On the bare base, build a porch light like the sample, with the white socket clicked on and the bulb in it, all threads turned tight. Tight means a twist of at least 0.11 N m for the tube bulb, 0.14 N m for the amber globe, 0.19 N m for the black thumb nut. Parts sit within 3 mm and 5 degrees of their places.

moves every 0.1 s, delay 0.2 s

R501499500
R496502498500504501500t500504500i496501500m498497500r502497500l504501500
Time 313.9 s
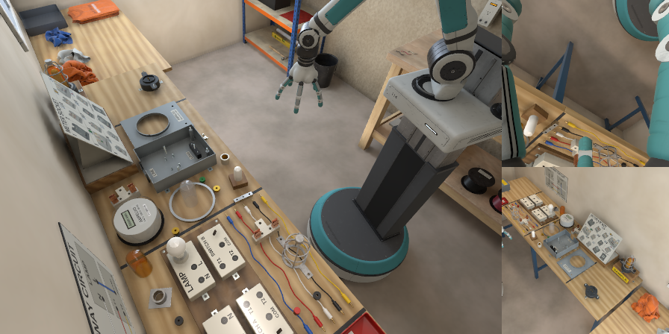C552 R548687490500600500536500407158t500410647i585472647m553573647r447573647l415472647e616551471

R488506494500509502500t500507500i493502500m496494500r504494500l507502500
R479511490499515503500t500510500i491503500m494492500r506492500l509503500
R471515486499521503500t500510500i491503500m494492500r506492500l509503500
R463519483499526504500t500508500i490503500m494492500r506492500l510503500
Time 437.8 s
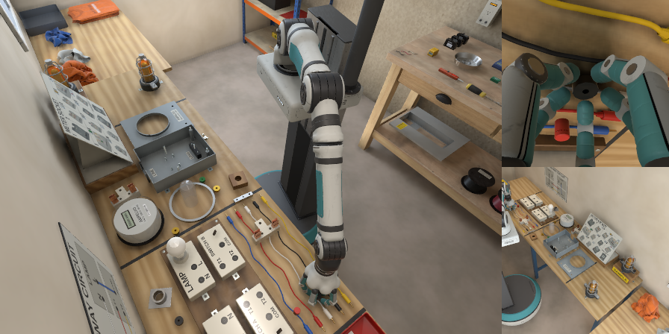C552 R552748316501597478502478403028t500479646i520494647m513519646r487518647l479493647e545621408

Rt500504501i495502500m498496500r503496500l505502500
Rt500501500i498501499m499499500r501498499l503501499
Rt500504497i492502495m495494496r505493495l508503495
Rt500508495i487504492m492489493r508488492l514504492
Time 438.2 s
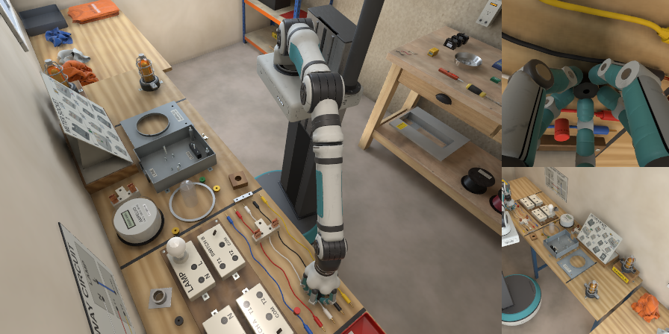C552 R552747316501597478502478403022t500482647i518495648m512516647r489516648l482494648e545620408

R499498501t500510494i484505491m491487491r510486491l516505491
R499491501r509487491l515505491
R500481501501501500500i485504491m491489492
R501468501r509488492
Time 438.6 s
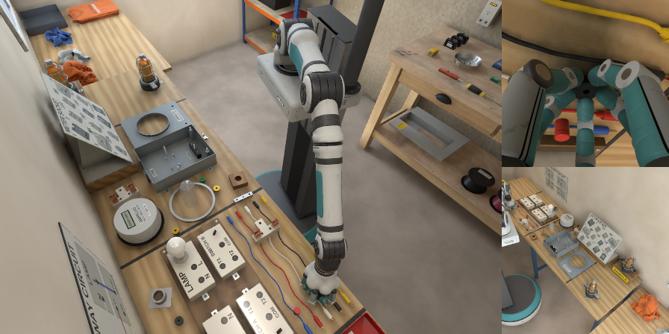C552 R552747316501597478502478403020t500483646i517495646m511515646r489515646l483494647e545620408

R499460504501502500500l514506491
R489458517502504500500
R478462532503506500500
R469474544502507499500
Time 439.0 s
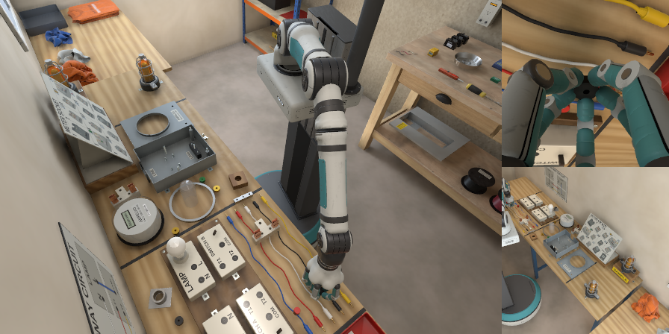C552 R551732318500598479499479402020t500483646i517495646m512515646r490515646l484494646e544606411

R465486552502508499500
R462495555503509499500
R462497554503510499500
R462499555503511500500
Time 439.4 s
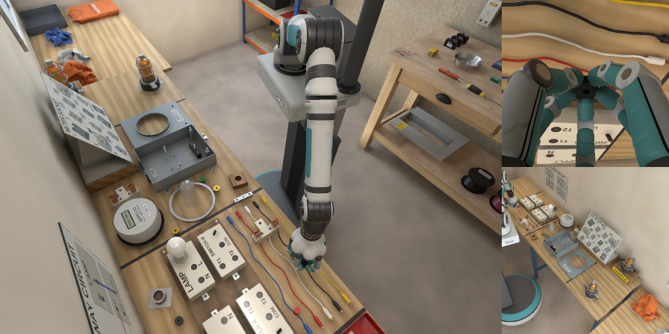C552 R538724336499598482489482402020t500483646i517495646m512515646r490515646l483494646e539590417

R463498555503511500500
R463498555503511499500
R463498554503512499500
R463499555503513499500
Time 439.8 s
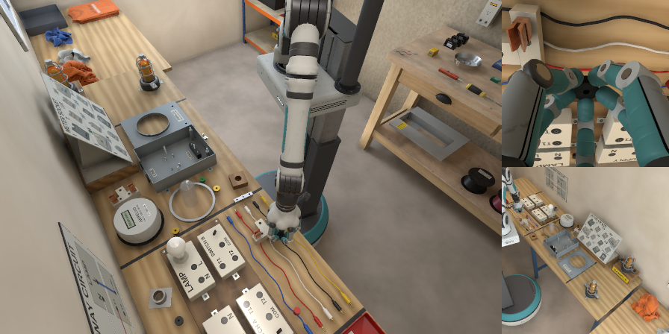C552 R522724359498599486473486405020t500483646i517495646m512515646r490515646l483494646e531578424

R463499555502514500500
R463498554502515500500m490490492l513507492
R463498554502516499500
R462498554502517499500
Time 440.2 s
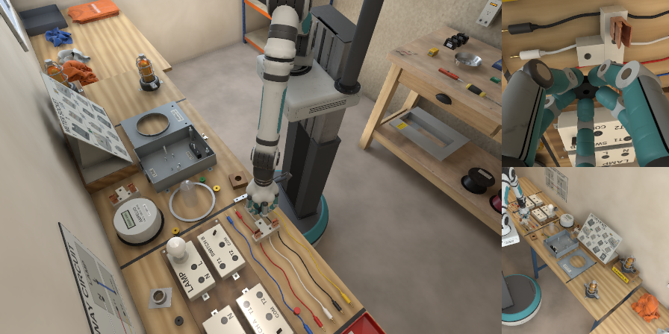C552 R506724383497599489455489412020t500483646i517495646m512515646r490515646l483494646e521570432

R463499555502518500500
R463499555502519500500
R463498555502520500500
R462498554502521500500
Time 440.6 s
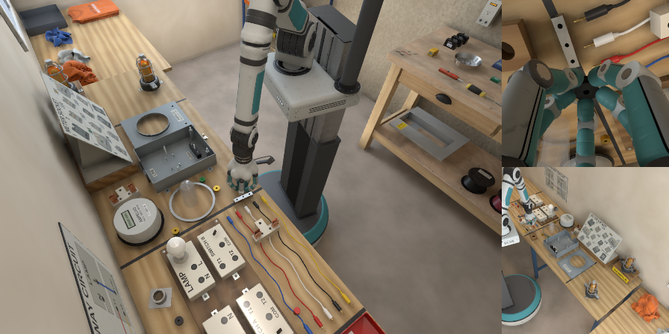C552 R487723409496600493431492428020t500483646i517495646m511515646r489515646l483495646e507565444

R463498554502522500500
R462498555502523500500
R462498555502523501500
R462498555502523501500
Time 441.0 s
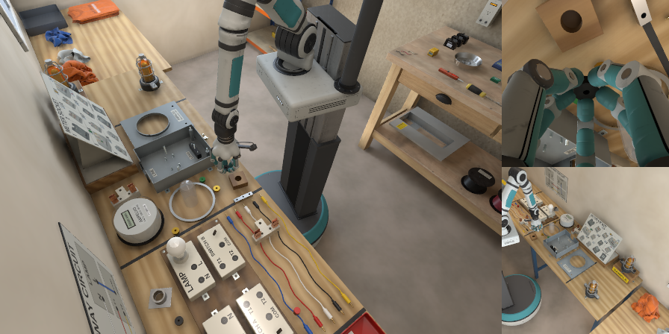C552 R471723432495600497411494454020t500483646i517495646m511515646r489515646l483495646e496563455

R462498554501523501500
R461498554501523502500
R461498554501523502500
R461498554502523502500
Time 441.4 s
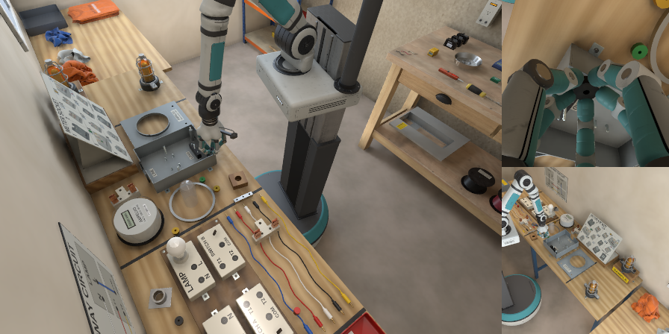C552 R457723453494600499402494483020t500483646i517495646m511515646r489515646l483495646e488563466

R461498555502522501500
R461497555501520502500
R461497555501519502500
R461498555502519502500
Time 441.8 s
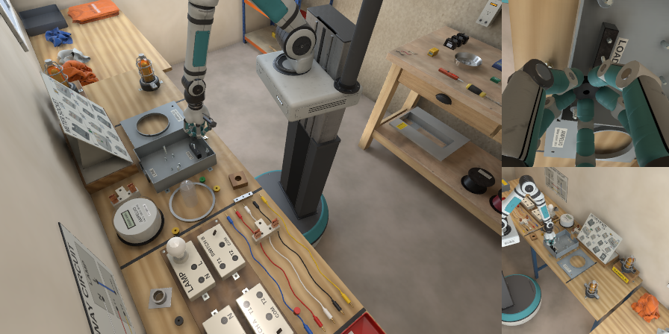C552 R441722476493600503402492516020t500483646i517495646m511515646r489515646l483495646e480564480

R461498555502518502500
R460498554502516503500
R461498554502515503500
R461498554502514503500
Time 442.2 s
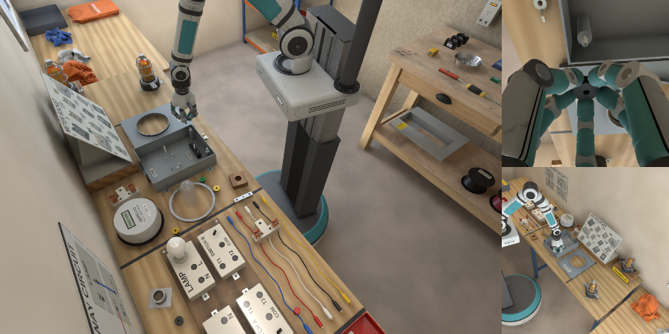C552 R423722502491599507411489544020t500483646i517495646m511515646r489515646l483495646e474568497

R462498554502514502500
R462498554502513502500
R462498554502512503500i485503492m489490493r508487492l514506492
R463498554502511503500
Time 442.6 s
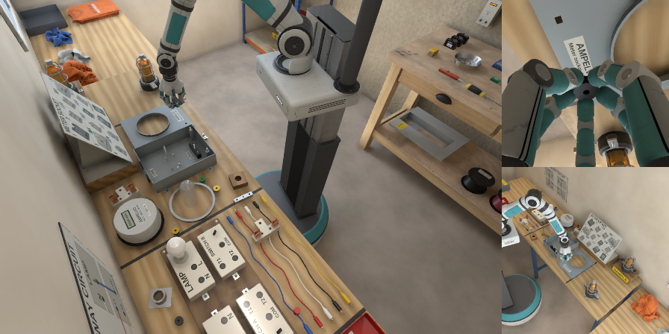C552 R406721526491599511422486561020t500483646i517495646m511515646r489515646l483495646e469575509

R463498554501510503500
R463498553501510503500
R464498552502509503500
R467498548502508503500
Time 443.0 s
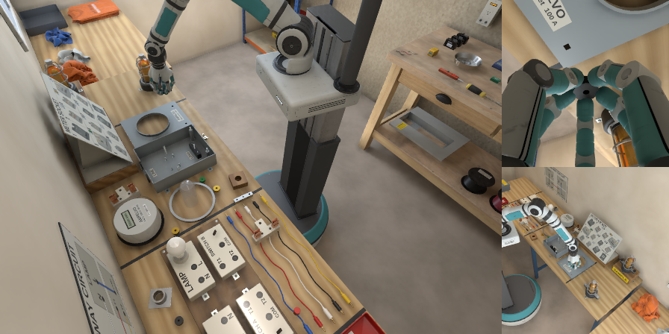C552 R392721546489599513432483571020t500483646i517495646m511515646r489515646l483494646e465583517

R471498543502507502500
R476498536502506502500
R480499529502505502500
R485499522501503502500
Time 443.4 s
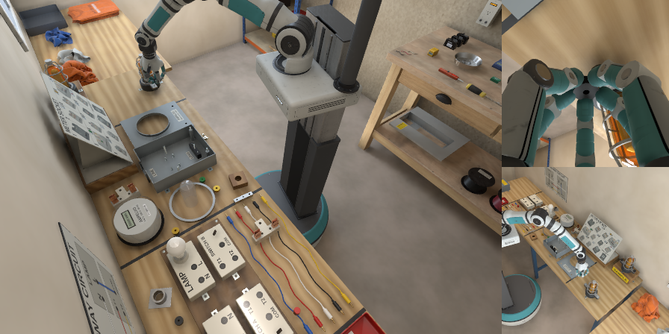C552 R376721568488598517442479579020t500483646i517495646m511515646r489515646l483494646e460599527

R490499515501502501500
R496498507
hold
hold
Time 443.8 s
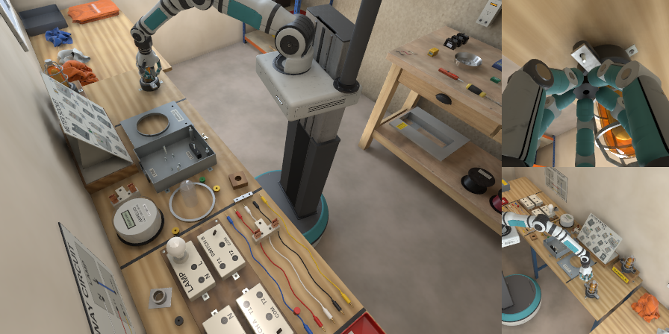C552 R371721576488598518445478581020t500483646i517495646m511515646r489515646l483494646e459606530

R501498499500500501500
hold
R501499500
R501500500m490490493r510488492
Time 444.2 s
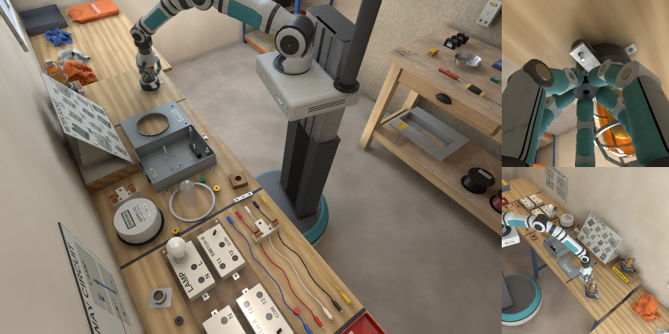C552 R371721576487597519445478581020t500483646i517495646m511515646r489515646l483494646e459606530

R501506501
R500513503
R499519505
R500522505
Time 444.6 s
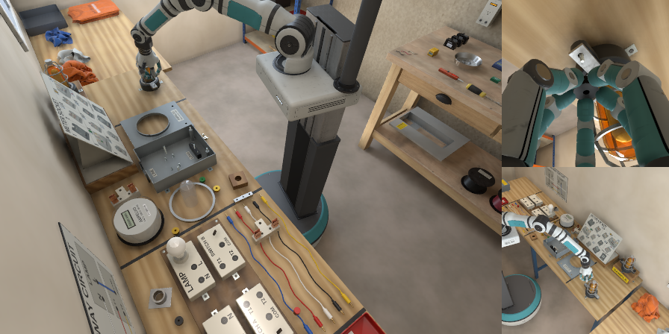C552 R371723576487597519445478581020t500483646i517495646m511515646r489515646l483494646e459607530

R501518503
R501512500
R501506499r509487491
R501505499
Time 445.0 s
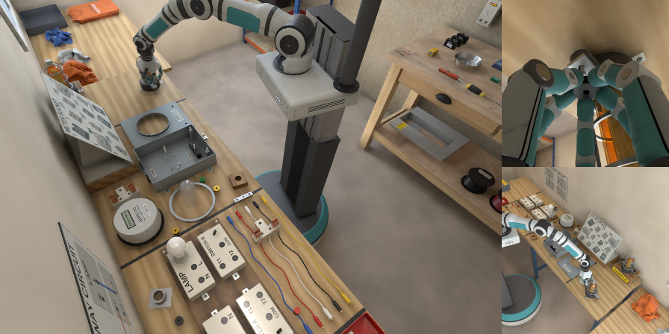C552 R370732578487597518445478581020t500483646i517495646m511515646r489515646l483494646e458615532

R501503500
R502503500
R502504499
R502504499
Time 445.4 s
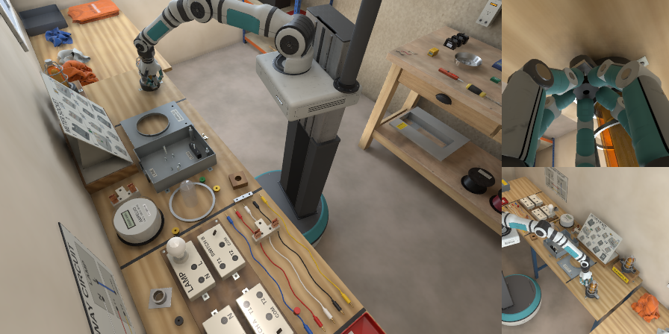C552 R370734578487597519445478581020t500483646i517495646m511515646r489515646l483494646e457618532

R501502499
hold
Ri485502492m490489492l513507492
hold
Rt500507496i489502494m493492494r507490493l510505494
